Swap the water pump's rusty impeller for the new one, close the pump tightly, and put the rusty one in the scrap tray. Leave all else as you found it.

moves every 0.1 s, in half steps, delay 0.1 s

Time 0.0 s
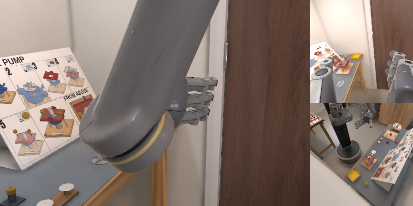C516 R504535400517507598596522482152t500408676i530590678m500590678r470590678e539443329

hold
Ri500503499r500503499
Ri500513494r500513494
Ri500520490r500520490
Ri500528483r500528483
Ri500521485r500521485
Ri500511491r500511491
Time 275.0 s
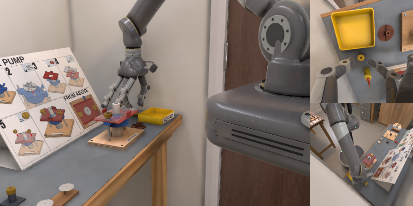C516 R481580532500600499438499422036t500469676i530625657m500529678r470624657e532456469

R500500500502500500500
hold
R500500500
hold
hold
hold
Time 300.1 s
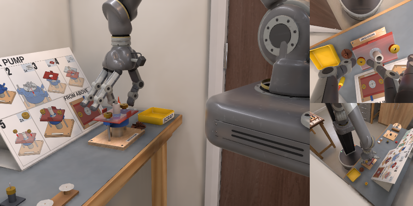C516 R475566489500600500425500434029t500473675i530625657m500525678r470623659e533432443

Rt500504501m500495500r500502498
R500500500500502500500
Rm500494500
R500500500500502500500t500505500m500494500
R500500500500504500500t500502499m500498499
R500500500500514500500t500506498i500497502m500493497r500501499
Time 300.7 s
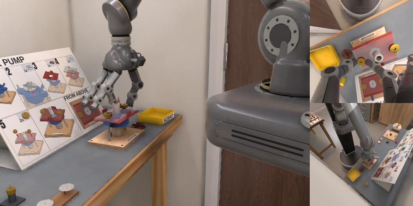C516 R475566489500600500424500435020t500476677i530625657m500520679r470622659e533432443

R500500500500552500500t500510496i500493506m500486494r500497502
R500500500500588500500t500512496i500493506m500482493r500493505
R500498500500606500500i500492506r500492506
R500498500500612500500t500512496i500492506r500495504
R500498500500612500500i500492506r500498501
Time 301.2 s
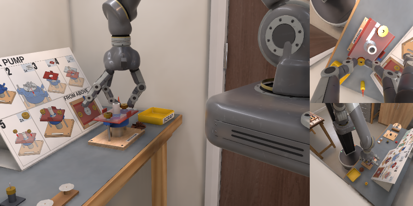C516 R475566489500600500400500499018t500477676i530616664m500519678r470610669e529432439

R500498500500612500500i500492505
R500498500500614500500i500492505r500499500
R500498500500614500500i500492505r500495503
R500498500502612500500i500492505r500493504
R500498500502606500500i500492504r500493504
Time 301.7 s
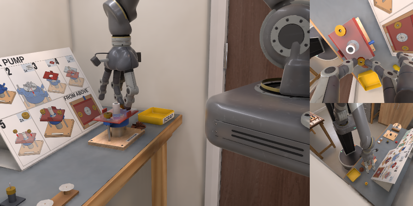C516 R475566489500600500453500588018t500477676i530604672m500519678r470606671e523432433

R500498500500570500500
R500500502500526500500i500496502m500482493r500496502
Ri500497501
hold
Rt500510497m500485495r500498501
Rt500504499i500501500m500494498r500499500
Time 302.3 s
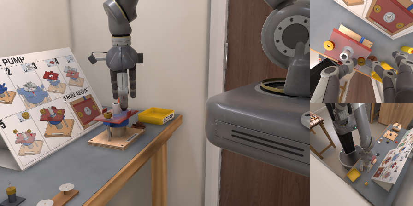C516 R475566489500600500492500600019t500477676i530595676m500520678r470599675e520432430

R500500502500494500500t500499500i500502499m500501500r500501500
R500500502500456500500t500498500m500502500r500502499
R498500500500410500500t500497500i500501500m500503500e516496515
R500500500500392500500t500496500m500504500
R500500500500390500500
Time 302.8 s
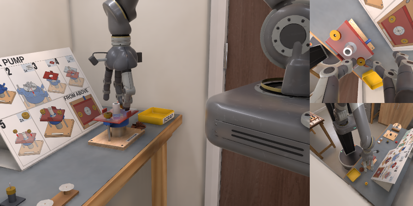C516 R475566489500600500449500586025t500474676i530597675m500522678r470600674e522432432

R500500500500390500500
R500500500500390500500t500500499i500511494r500510494
R500500498500390500500i500516490m500501500r500516490
R500500498500392500500i500520487r500516489
R502500500500392500500i500515489r500514489
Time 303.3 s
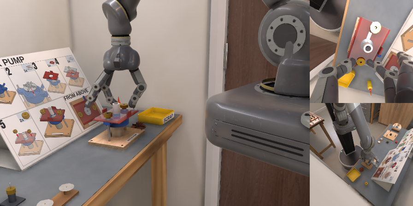C516 R475566489500600500401500488029t500472676i530612667m500525678r470613666e529431439

R502500500500390500500i500511491r500510492
R500500500500416500500i500507494r500507494
R500500500500462500500r500504497
hold
Ri500501499
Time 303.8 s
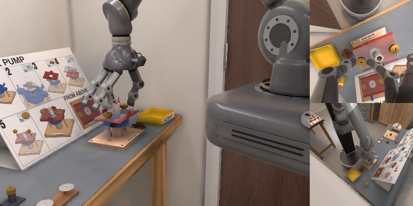C516 R475566489500600500425500434030t500472675i530624657m500526678r470625657e533432443

hold
Rt500504500m500494499
hold
Rm500494500
R500498500500502500500t500501500m500501500
R500498500500504500500t500503499i500499501m500494498r500498501
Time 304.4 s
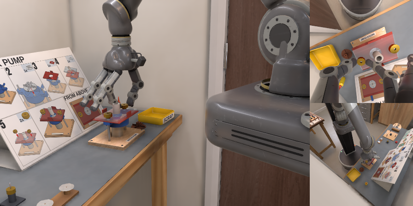C516 R475566489500600500424500435023t500475676i530624657m500522678r470625657e533432443

R500500500500506500500t500507498i500495504m500487495r500494505
R500500500500530500500t500511496i500493506m500482493r500493506
R500500500500572500500i500492506m500484494r500492506
R500500500500600500500t500511496i500492506m500484494r500492506
R500500502500610500500t500510497i500492506r500492506
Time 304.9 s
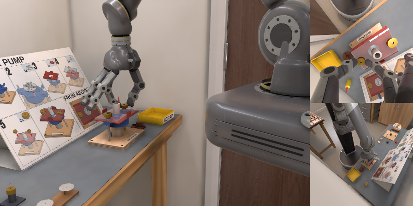C516 R475566489500600500409500458018t500477675i530618662m500519677r470617663e531432441

R500500502500614500500i500492505r500492505
R502502500500614500500i500492505r500492505
R501504494500612500500t500507498i500492505m500491497r500492505
R501506496500612500500t500503499m500498500r500493504
R500506498498614500500t500501500i500499501r500499500
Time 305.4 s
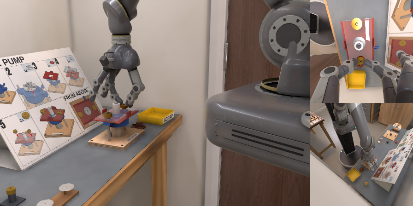C516 R475565490500600501420500560013t500479674i530606670m500516676r470605671e525431435

R500508498498614502500i500504498r500505497
R498508498500590500500i500506497r500508496e473506476
R500506498500546500500i500505497r500507496
Ri500504497
Rr500502498
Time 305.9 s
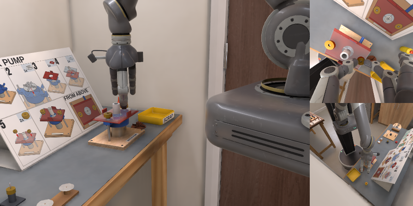C516 R475565490500600500494500600015t500479675i530609669m500517677r470610668e520432429

hold
R500508500t500501500m500498500
Rt500501500i500499501m500499500r500499501
R500508500500500500500t500499500m500501500
Rt500497500m500503500
R500504498t500496500m500505500
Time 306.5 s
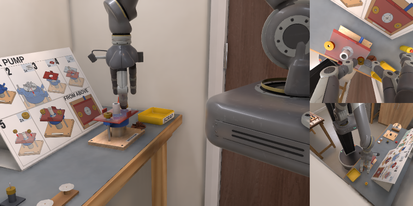C516 R475565490499600500494500600016t500478675i530611668m500518677r470611668e520432429

R500496498t500492501i500503498m500509501r500503498
R500482500t500491501i500508494m500510501r500509494
R500466500t500494501i500511492m500507501r500511492
R500464500t500498501i500510492r500509493
R500472500500498498500i500506495r500505495
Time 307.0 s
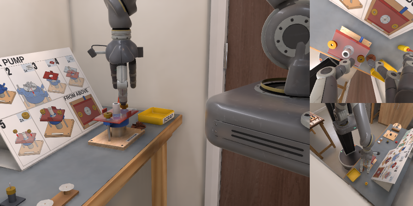C516 R475560490499600500494500600036t500469676i530620661m500528678r470620662e521430427

R500484500i500502498r500504497
Ri500505496r500503497
R502498500
Ri500503497
hold
